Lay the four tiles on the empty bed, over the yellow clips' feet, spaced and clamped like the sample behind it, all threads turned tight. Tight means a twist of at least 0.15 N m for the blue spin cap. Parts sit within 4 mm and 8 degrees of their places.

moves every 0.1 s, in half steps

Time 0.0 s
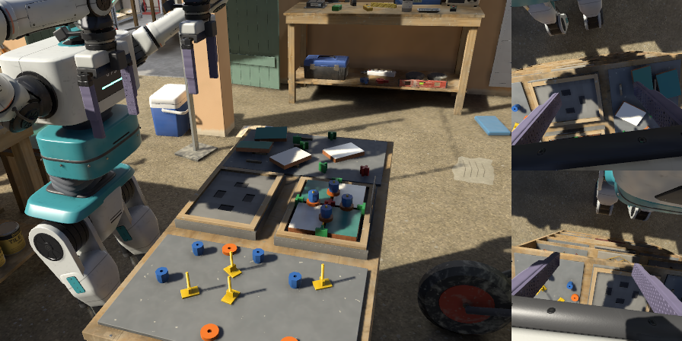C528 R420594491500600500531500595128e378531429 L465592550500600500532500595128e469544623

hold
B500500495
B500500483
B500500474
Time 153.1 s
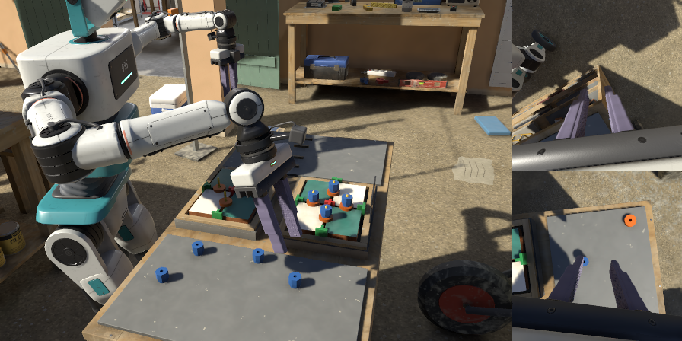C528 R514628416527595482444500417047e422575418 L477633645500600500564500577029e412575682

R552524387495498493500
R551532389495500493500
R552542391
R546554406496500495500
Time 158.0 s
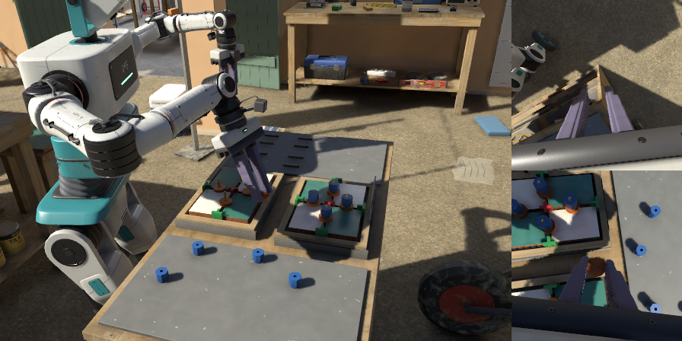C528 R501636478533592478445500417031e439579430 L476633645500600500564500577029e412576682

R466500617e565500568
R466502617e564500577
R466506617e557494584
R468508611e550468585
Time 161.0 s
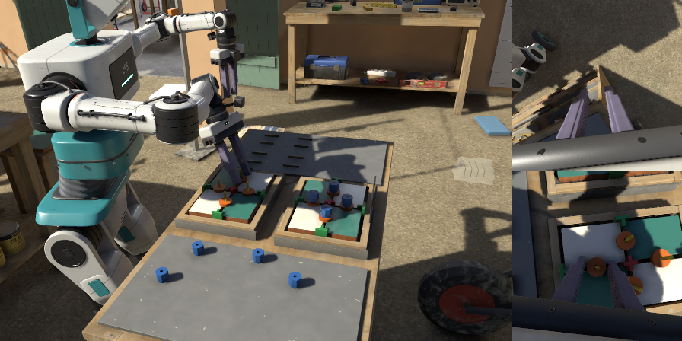C528 R488651521532592478444500417044e460581462 L477633645500600500564500577029e412577682

hold
R500498500
R500480500
R498458499500498500494
R491444483501484503500
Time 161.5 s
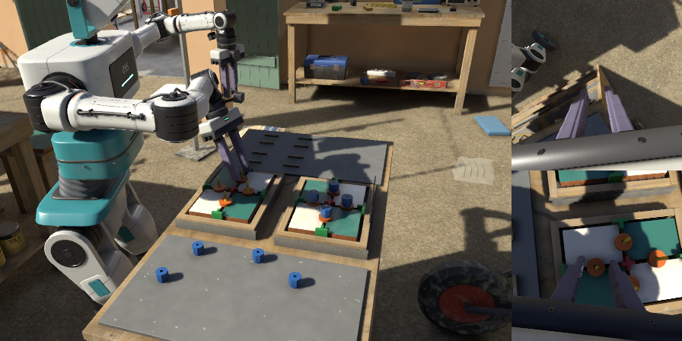C528 R488646521532592478444500417044e460579461 L477633645500600500564500577029e412577682

R484442465501466505500
R473450440504444509500
R461460419505426512500
R456472409502418513500e391494362
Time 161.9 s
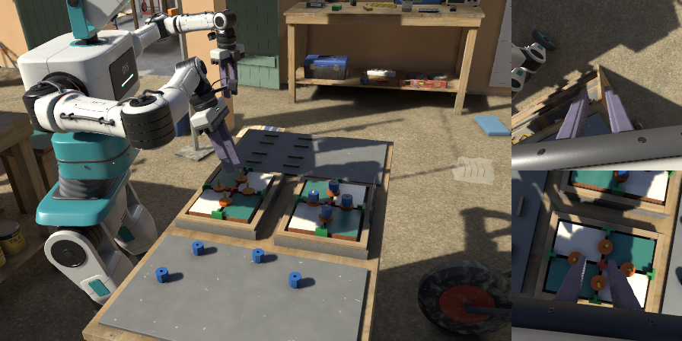C528 R482635509532594494481500402038e448574439 L477633645500600500564500577029e412577682

R454480408499414513500e378498380
R452488407497414512500
R451494406495414513500
R452496404493414512500
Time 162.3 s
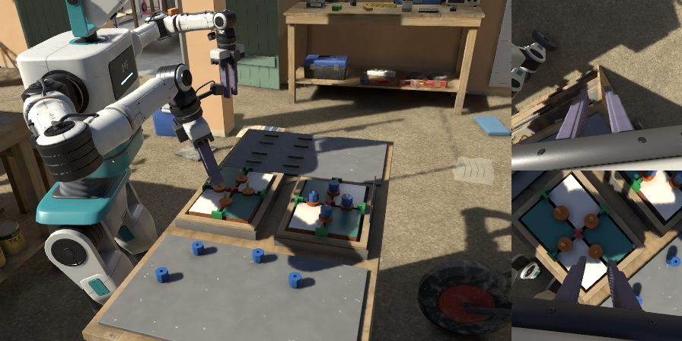C528 R472632489522597510544500410038e420575417 L476633645500600500564500577029e412576682

R453500403491414511500
R452504400489414510500
R450508399488414509500
R453512398487414506500
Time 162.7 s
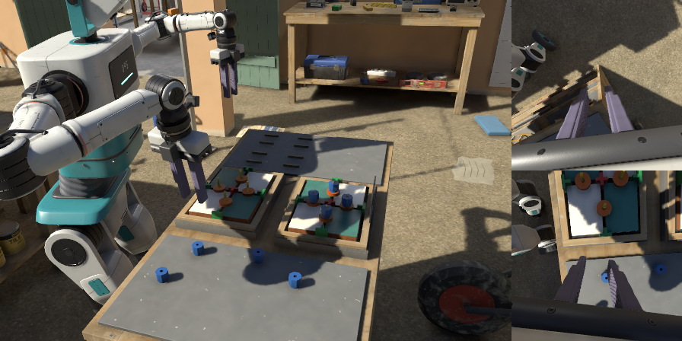C528 R461632467507599513589500455038e400577410 L477633645500600500564500577029e412576682

R454516397486414504500
R454524397485414503500
R456532398484416500500
R462542411487424499500
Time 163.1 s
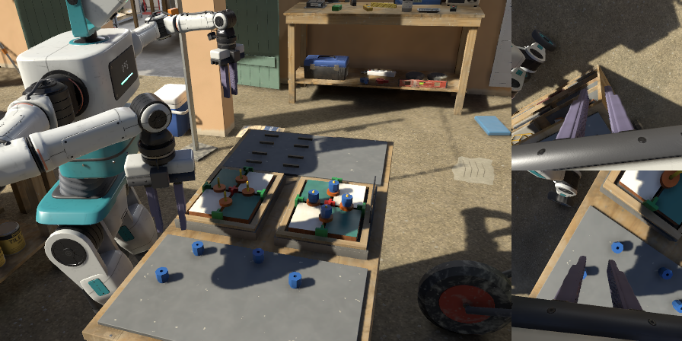C528 R451638445500600505599499517038e384578409 L477633645500600500564500577029e412576682

R469552426489436498500e445504503
R482550452494460499500e464506502
R492542479497482498500e486504501
R499526495
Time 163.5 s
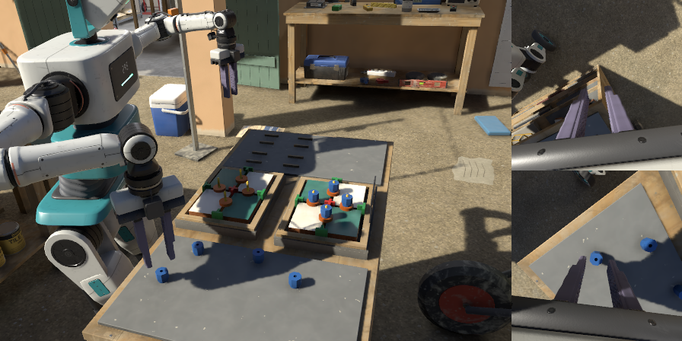C528 R446648434500600500588500548038e375579410 L477633645500600500564500577029e412576682

hold
hold
hold
R502522501500502500500
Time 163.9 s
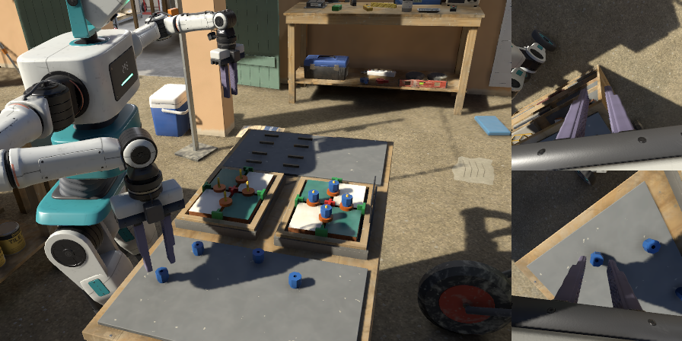C528 R446649434500600500588500548038e375579410 L477633645500600500564500577029e412576682

R502540501500504500500
R500538500
R500524500
R500516500
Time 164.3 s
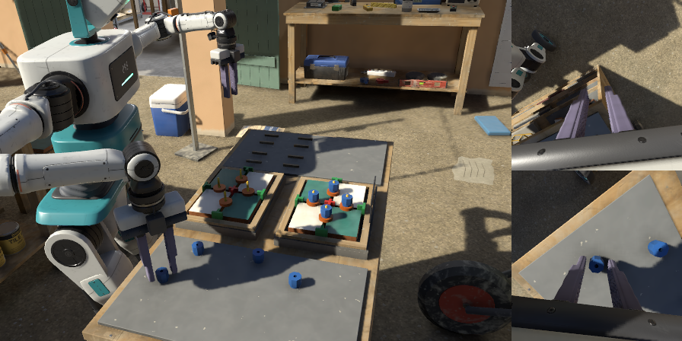C528 R447657434500600500589500546038e376579410 L477633645500600500564500577029e412576682

R500510500
hold
R500502500
R500500500500500500462
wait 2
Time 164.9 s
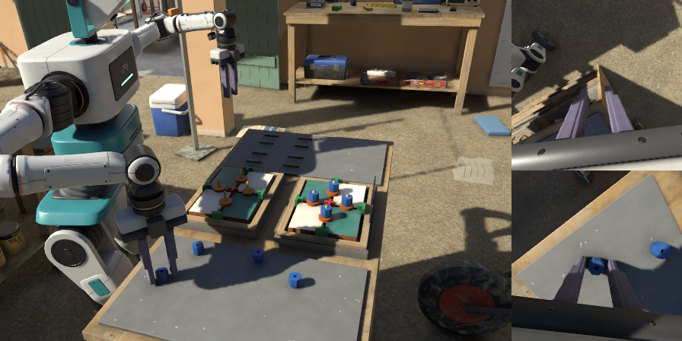C528 R447658434500600500589500546038e376579410 L477633645500600500564500577029e412576682

hold
hold
hold
hold
hold
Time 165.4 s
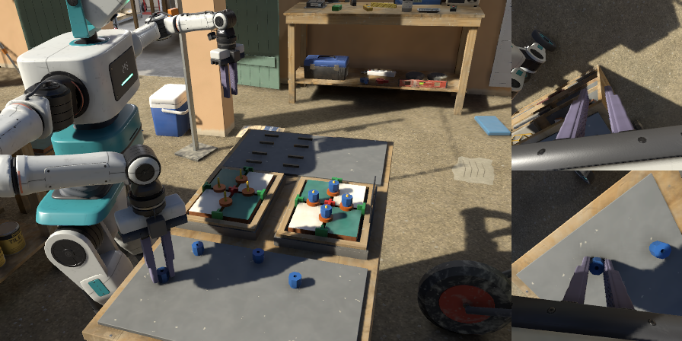C528 R447658434500600500589500546024e376579410 L477633645500600500564500577029e412576682

R502478504500496500500
R506454513500488500500
R519440539499466502500
R533440566499444502500
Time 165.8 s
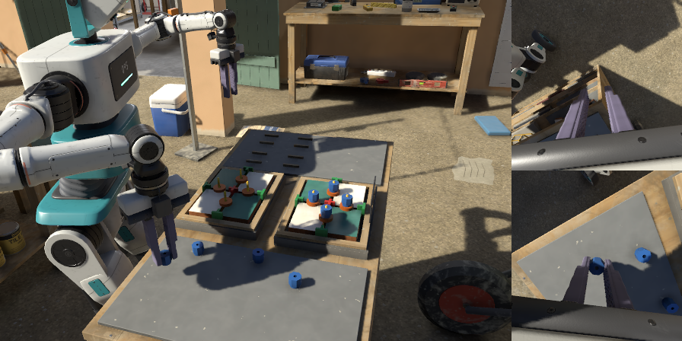C528 R450648440500600500579500562024e379579409 L476633645500600500564500577029e412576682

R544450584500428500500
R546464592502420501500e599496505
R549474594502418501500e607490512 Le498492499
R549480594500418500500e606490520 Le500504500
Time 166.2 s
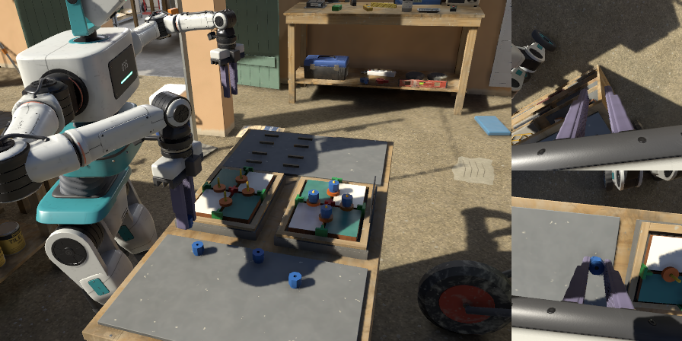C528 R459641457499600500537500593024e401578410 L477633645500600500564500577029e412575682

R549486594501418498500e604496528
R549490594503418499500e602494539
R548494596503418499500
R548496593501420498500
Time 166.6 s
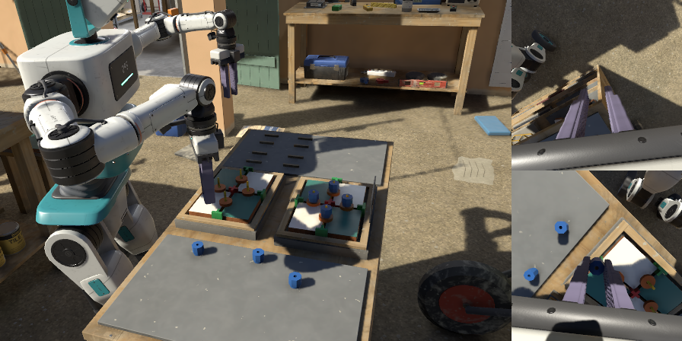C528 R471638480500600500468500595024e424577419 L477633645500600500564500577029e412576682

R542500583501428498500
R535504567501440498500
R523510544501460498500
R513514526501478498500
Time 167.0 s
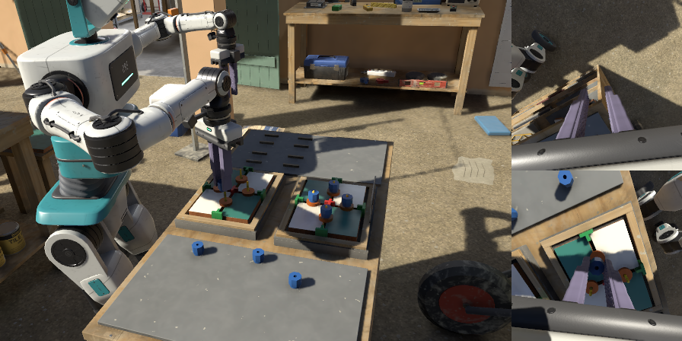C528 R477640493500600500434500575024e438577429 L477633645500600500564500577029e412576682

R506510510502490501500
hold
R500500500500500500500
hold
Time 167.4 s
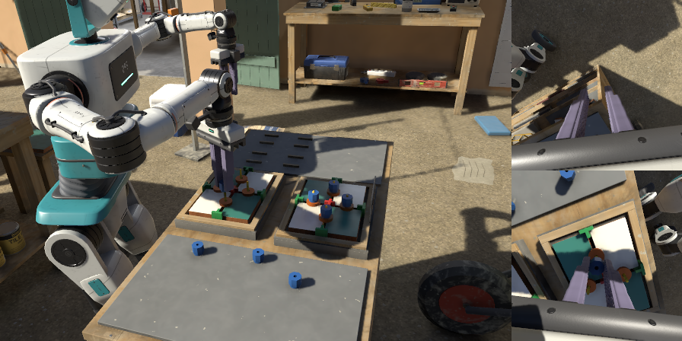C528 R478640494500600500432499573024e439578430 L477633645500600500564500577029e412576682

hold
R499502497
R499504497501502498500
R500504500
R500504500500500500500
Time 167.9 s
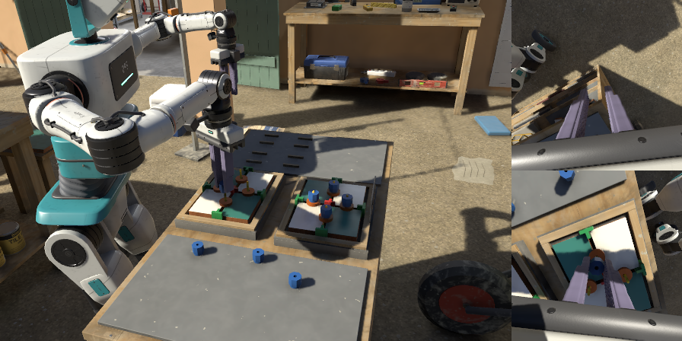C528 R478641494500600501433500574024e439578429 L477633645500600500564500577029e412576682

R500506500
R500508500
R499510502
R499510502
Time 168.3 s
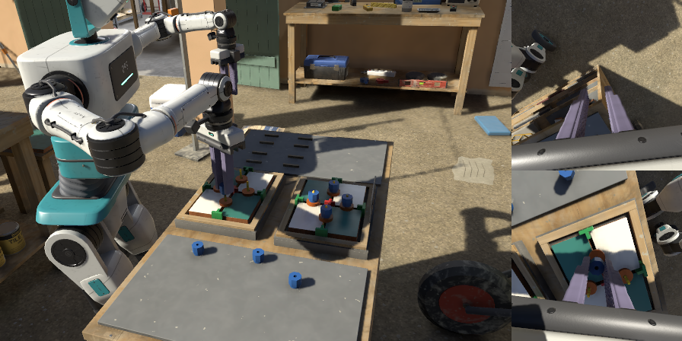C528 R478643494500600501432500574024e439579429 L477633645500600500564500577029e412576682

R500510500
R500510500
R500510500
R500508500
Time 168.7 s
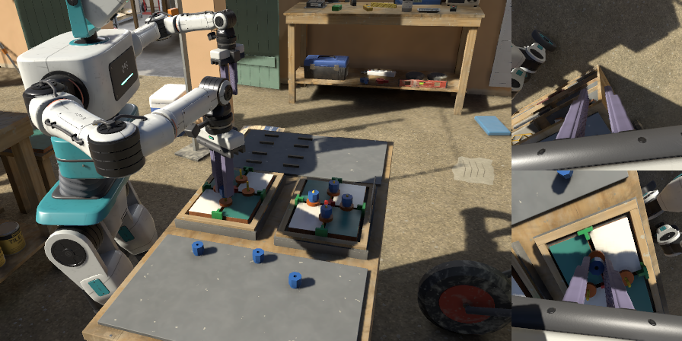C528 R478645494500600501432500574024e439580429 L477633645500600500564500577029e412576682

hold
hold
hold
R500500500500546500500
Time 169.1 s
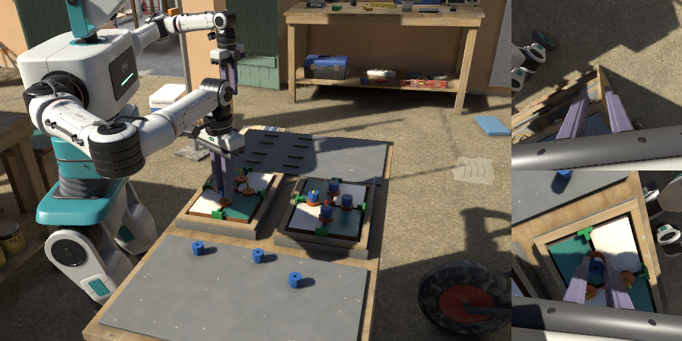C528 R478645494500600501436500576024e439580429 L477633645500600500564500577029e412576682

R500500500500592500500e502492501
R501500498500610500500
R501500498500610500500
R501500498500610500500
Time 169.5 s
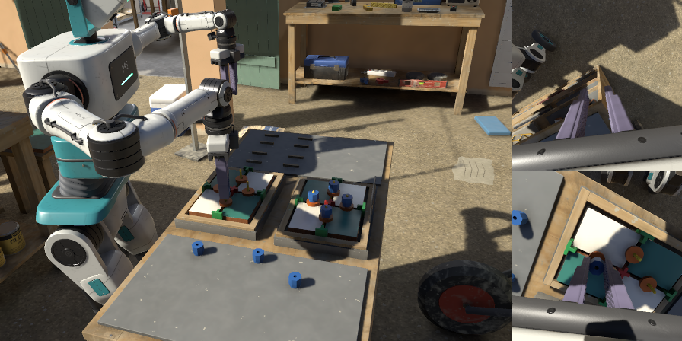C528 R478646494500600501512499599024e439580429 L477633645500600500564500577029e412576682

R500500500500612500500
R500500500499612502500
R500500500499610502500e503492499
R501500498500610500500
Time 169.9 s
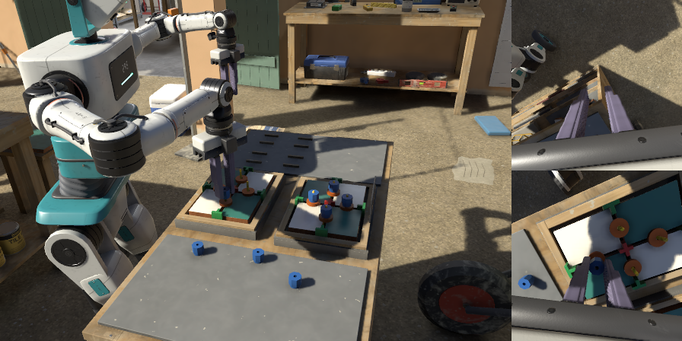C528 R478646494500600500582500558024e439580429 L477633645500600500564500577029e412576682

R501500498500610500500
R500500500500612500500
R500500500500612500500
R500500500500610500500
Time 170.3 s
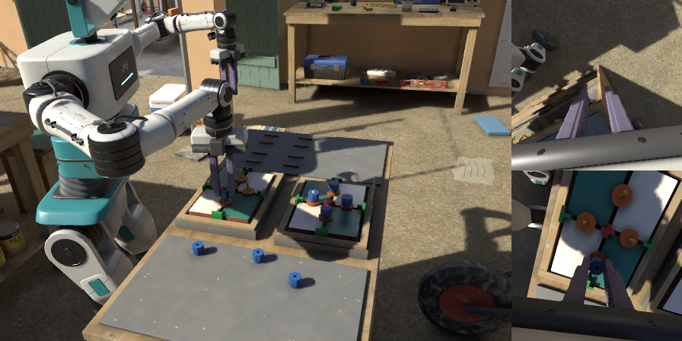C528 R478646494500600501597500478024e439580429 L477633645500600500564500577029e412576682

R500500500499610502500
R500500500499610502500e501492498
R500500500500610500500
R498500499500612500500
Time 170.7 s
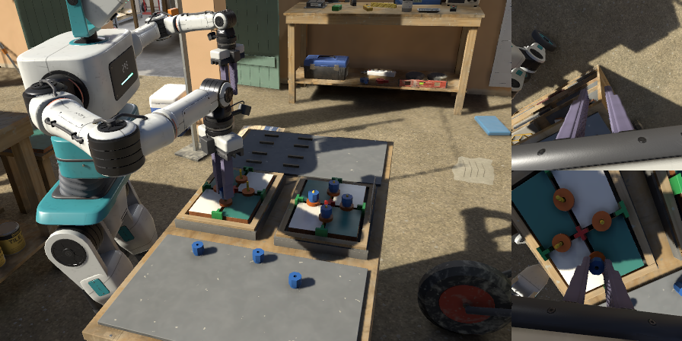C528 R478646494500600501549501413024e439579429 L477633645500600500564500577029e412576682

R500500500500612500500
R500500500500610500500
R500500500499610502500
R500500500500610500500
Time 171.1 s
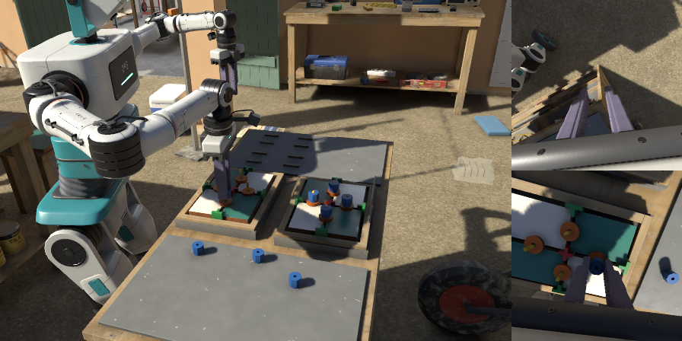C528 R478646494500600500468500405024e439580429 L477633645500600500564500577029e412576682

R500500500500610500500e499492497
R500500500500612500500
R500500500502612501500
R500500500500610500500
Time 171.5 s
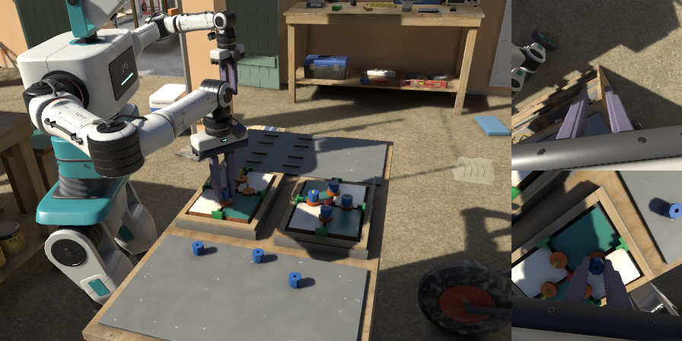C528 R478646494500600501408501460024e438580429 L477633645500600500564500577029e412576682

R500500500500606500512
R500500500500580500500
R500500500502550501500
R500500500500524500500
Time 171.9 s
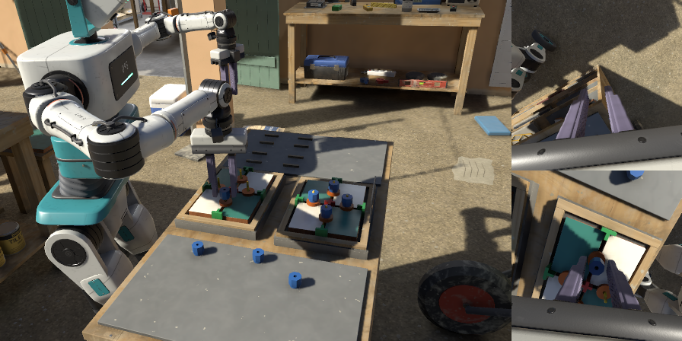C528 R478646494501600501400500509036e438580429 L477633645500600500564500577029e412576682

hold
R500500500
hold
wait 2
R500500500500454500500
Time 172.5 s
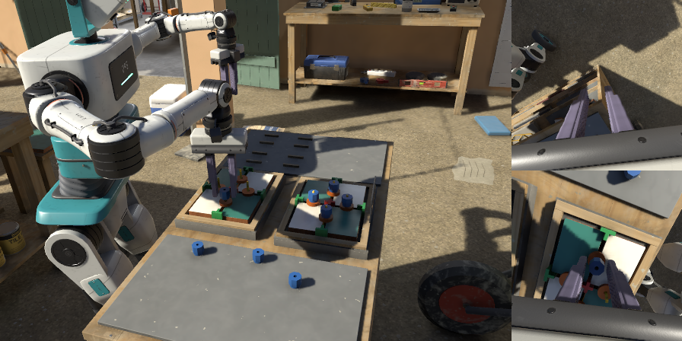C528 R478646494501600500401501512036e439580429 L477633645500600500564500577029e412576682

R500500500500408500500e502492501
R500500500500392500500
R500500500500390500500
R500500500500388500500
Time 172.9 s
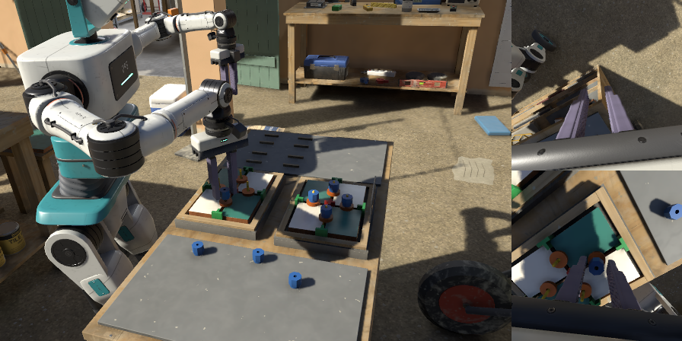C528 R478646494500600501419500441036e439580429 L477633645500600500564500577029e412576682

R500500500500388500500
R500500500501390498500
R500500500501390498500
R500500500500388500500e502494501
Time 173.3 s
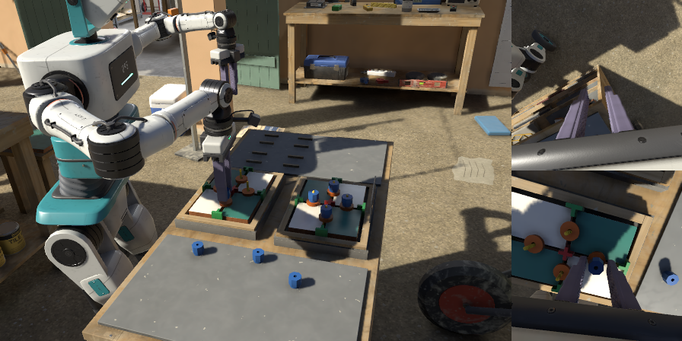C528 R478646494500600501490501401036e438581429 L477633645500600500564500577029e412576682

R500500500500388500500
R500500500501390498500
R500500500501390498500
R500500500498390499500
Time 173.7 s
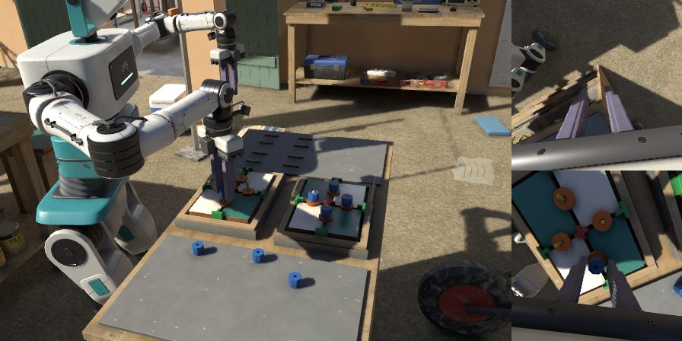C528 R478646494500600501567501426036e438580429 L477633645500600500564500577029e412576682

R500500500498390499500
R500500500500390500500e502494501
R500500500500390500500
R500500500500388500500
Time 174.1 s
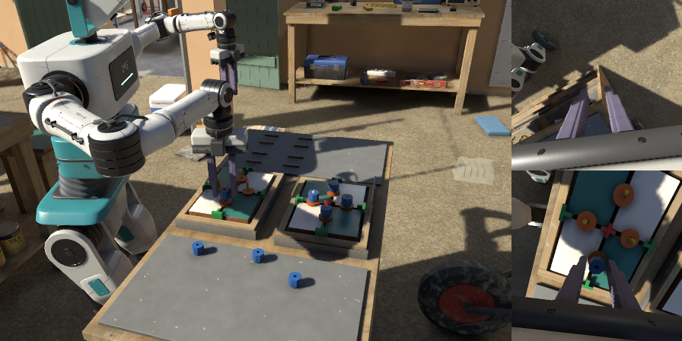C528 R478646494500600500600500500036e439580429 L476633645500600500564500577029e412576682

R500500500500388500500
R500500500500390500500
R500500500500390500500
R500500500500390500500e499492497
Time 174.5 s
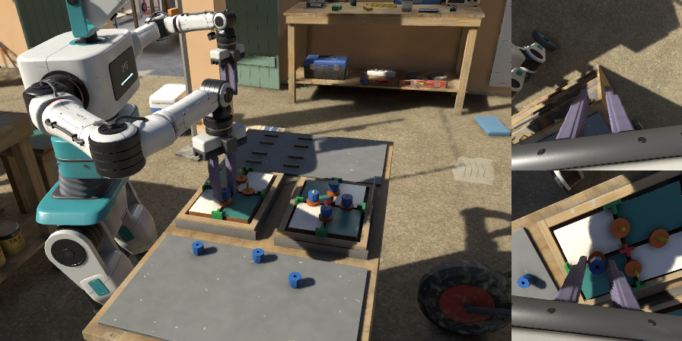C528 R478646494500600500567500575036e439580429 L477633645500600500564500577029e412576682

R500500500500390500500
R500500500501388498500
R500500500501388498500
R500500500500390500500
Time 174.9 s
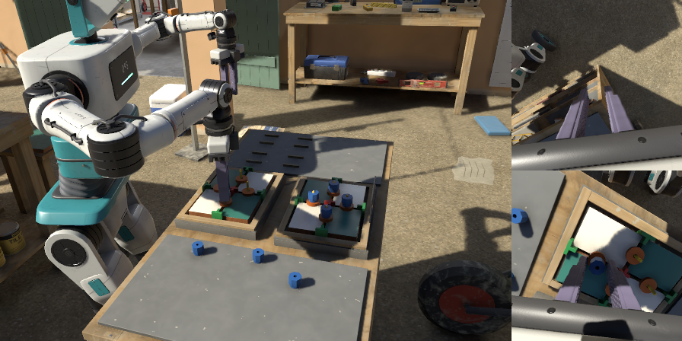C528 R478646494500600501489499599036e438580429 L477633645500600500564500577029e412576682

R500500500498396499464
R500500500500422500500
R500500500500452500500
R500500500500478500500
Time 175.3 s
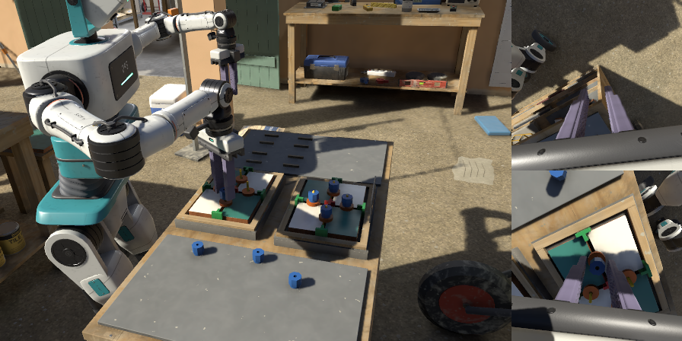C528 R478646494500600501435499576033e439580429 L477633645500600500564500577029e412576682

R500500500500500500500
R500500500500546500500e500496500
R500500500500588500500
R500500500500608500500
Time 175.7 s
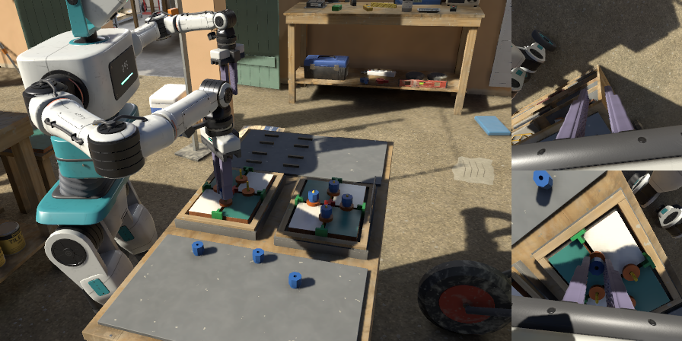C528 R478646494500600501461500592024e439580429 L477633645500600500564500577029e412576682

R500500500500612500500
R500500500499610502500e502494501 Le500502500
R500500500501610503500
R500500500500612500500
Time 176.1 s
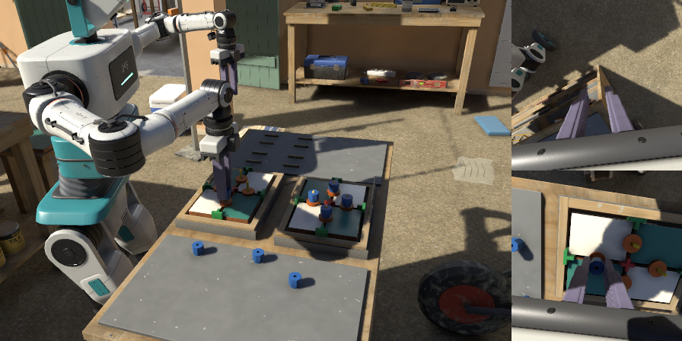C528 R478646494500600500543500590024e439580429 L477633645500600500564500577029e412576682

R500500500500612500500
R500500500500610500500
R501500498500610500500e500498500
R501500498500610500500
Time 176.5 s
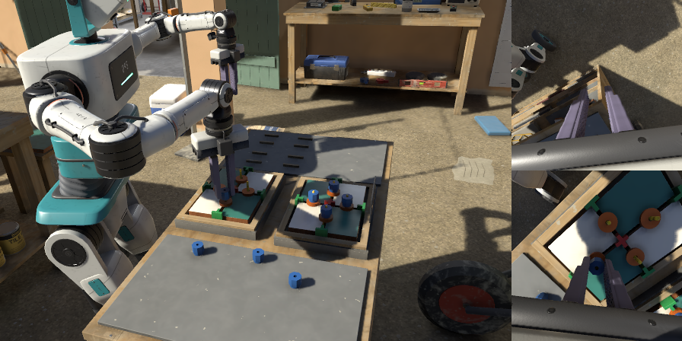C528 R478646494500600500592500539024e439580429 L477633645500600500564500577029e412576682

R501500498500612500500
R500500500500612500500
R500500500500610500500e500496500
R500500500500610500500
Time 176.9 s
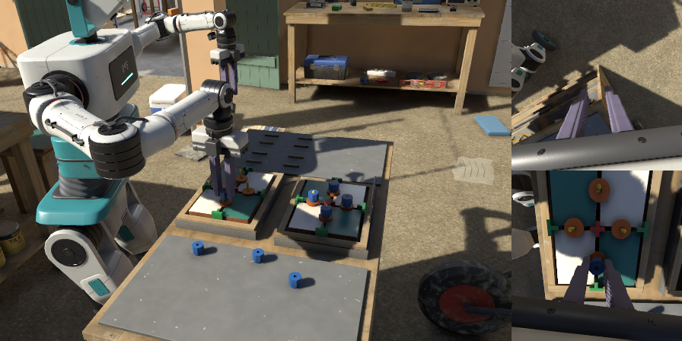C528 R478646494500600501585501448024e439580429 L477633645500600500564500577029e412576682

R500500500500610500500
R500500500500610500500
R500500500500612500500
R500500500499612502500e499494497
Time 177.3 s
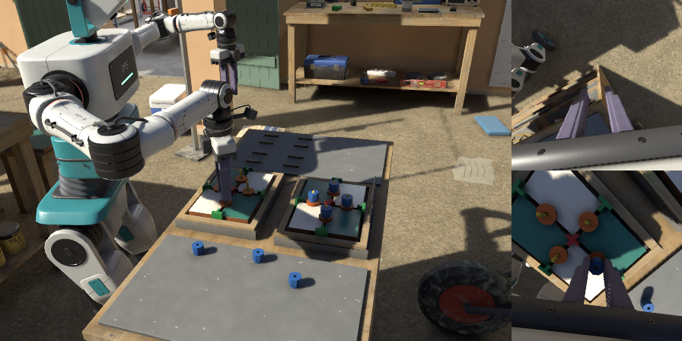C528 R478647494500600501518501402024e439581429 L477633645500600500564500577029e412576682

R500500500499610502500
R500500500500610500500
R500500500500610500500
R500500500500612500500
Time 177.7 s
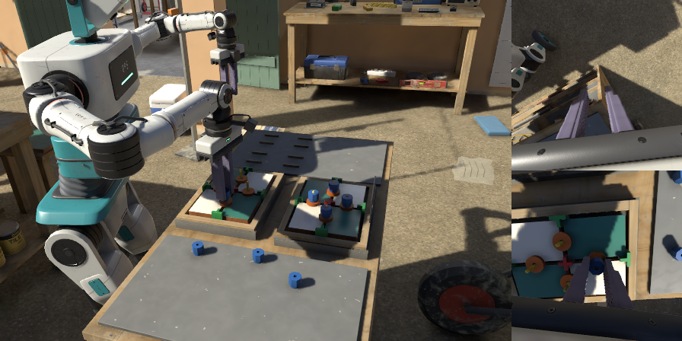C528 R478647494500600501440501420024e438580429 L477633645500600500564500577029e412576682

R500500500499612502500e502498501
R500500500499610502500
R500500500500606500512
R500500500500580500500
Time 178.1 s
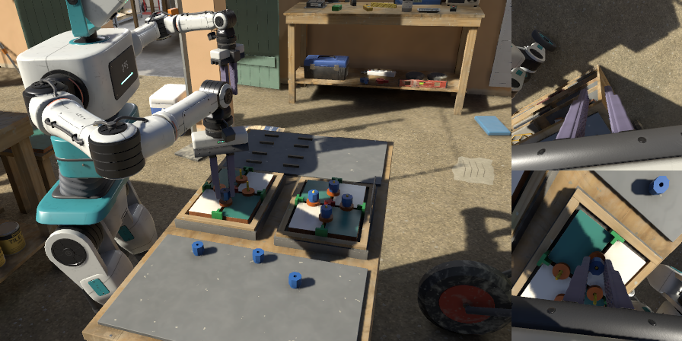C528 R478647494500600500402500481024e439581429 L477633645500600500564500577029e412576682

R500500500502550501500
R500500500500524500500
hold
R500500500
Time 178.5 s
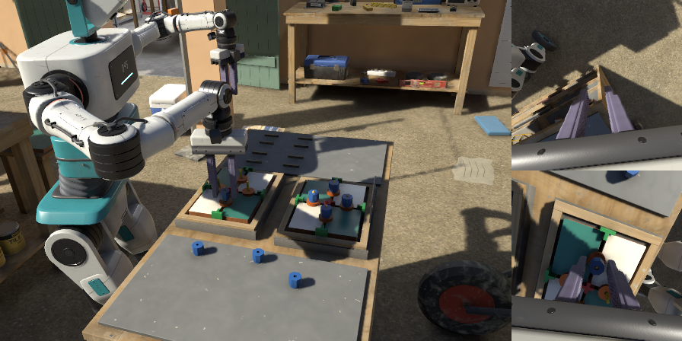C528 R478647494501600500401501514036e439581429 L477633645500600500564500577029e412576682

hold
hold
hold
R500500500500454500500e502492501
R500500500500406500500
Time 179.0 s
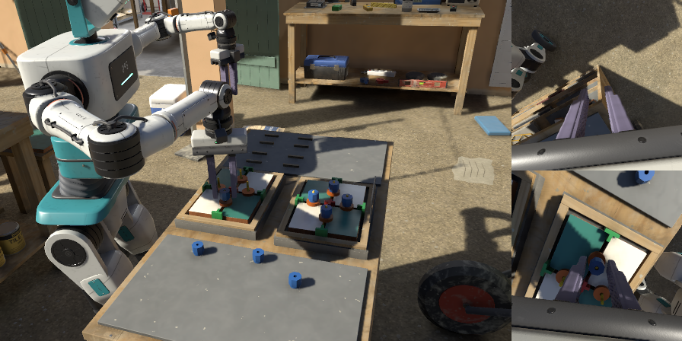C528 R478647494501600500401501490036e439580429 L476633645500600500564500577029e412576682

R500500500500390500500
R500500500500390500500
R500500500500390500500
R500500500500390500500
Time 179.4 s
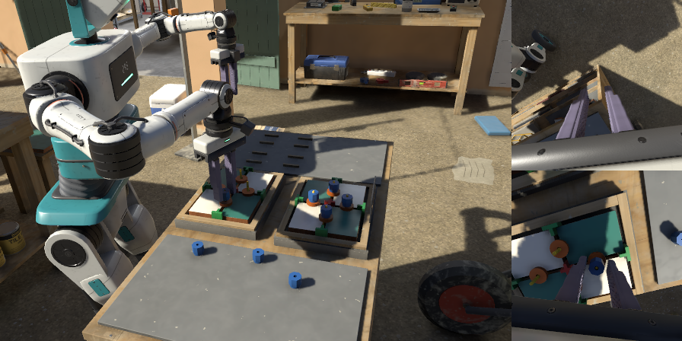C528 R478647494500600501433500426036e439581429 L477633645500600500564500577029e412577682

R500500500500390500500e499492497
R500500500501388498500
R500500500501388498500
R500500500500390500500
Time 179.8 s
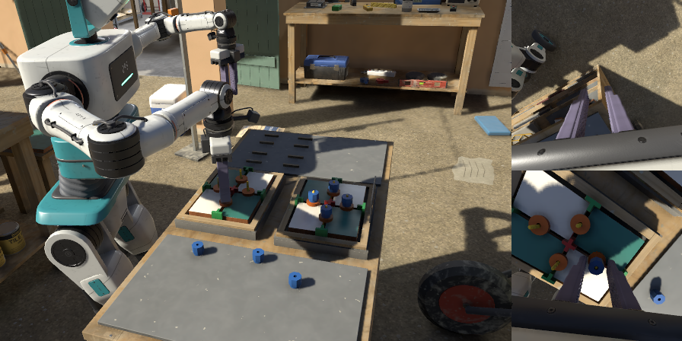C528 R478647494500600501520501402036e439580429 L477633645500600500564500577029e412576682

R500500500500390500500
R500500500501390498500
R498500499501390498500e498496499
R500500500500388500500
